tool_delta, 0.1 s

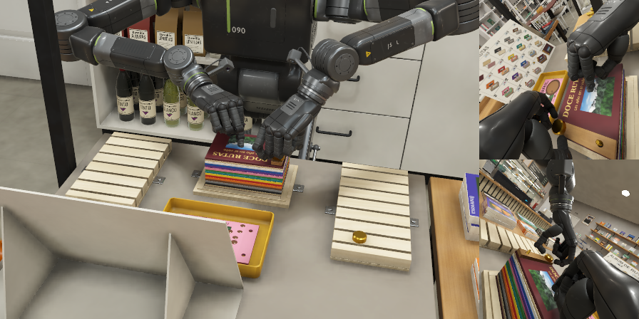R 15 647 1075, 33 83 -45, 49 -56 -66, 0, tips 21 44 80, 17 47 124, 6 43 74, -10 40 66, -23 39 60. L 95 647 1019, 0 100 -1, 85 0 53, 19, tips 17 -23 106, 17 -71 107, 6 -43 74, -10 -41 66, -21 -39 60. Camera 1531, 1 54 84, 100 -2 0

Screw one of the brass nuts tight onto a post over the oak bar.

R499486518504500501500t500500500i505480490m500500500r500500501l500501501 L499497503500500500501t499499500i500501500m500500499r500500499l500500500
